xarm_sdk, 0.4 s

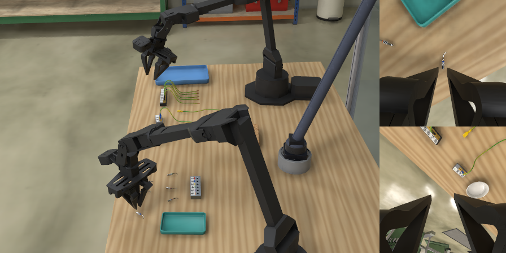R 486 -249 176, 30 11 -95, -79 58 -19, 36. L 443 260 34, 0 0 -100, 54 84 0, 14. Camera 152 1266 930, 11 -84 -53, -99 -12 -3
right.set_servo_cartesian([485.8, -249.0, 175.9, -168.7, 15.2, -123.3])
right.set_gripper_position(464)
left.set_servo_cartesian([443.0, 259.7, 34.4, 179.9, 0.1, 147.6])
left.set_gripper_position(176)

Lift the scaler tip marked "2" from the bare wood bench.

right.set_servo_cartesian([485.7, -249.1, 175.9, -168.8, 15.1, -123.4])
left.set_servo_cartesian([447.5, 258.4, 15.3, 179.7, 0.4, 151.0])
